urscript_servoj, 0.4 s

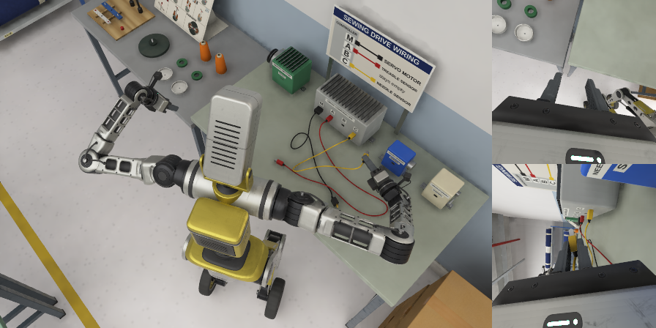R joints 47 105 -86 104 31 53 -67, 385 -396 115, 73 68 -7, 18 -29 -94, 13. L joints -39 76 65 125 -84 86 0, 362 381 181, 48 -22 -85, -42 -91 0, 46. Torso joints 367. Base. Camera -456 -294 1451, 45 21 -87, 33 -94 -5
servoj([0.8201, 1.8295, -1.4949, 1.8154, 0.5422, 0.9271, -1.1650]) # right
rq_move(225) # right
servoj([-0.6729, 1.3274, 1.1406, 2.1753, -1.4719, 1.4934, -0.0047]) # left
rq_move(148) # left
set_torso([0.367])
set_base([0.000, 0.000, 0.0000])

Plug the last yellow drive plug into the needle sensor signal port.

servoj([0.8992, 1.8306, -1.7765, 1.7617, 0.9300, 0.9876, -1.1961]) # right
rq_move(255) # right
servoj([-0.6766, 1.3236, 1.1356, 2.1776, -1.4775, 1.4873, -0.0068]) # left
set_torso([0.370])
set_base([0.000, 0.000, 0.0002])
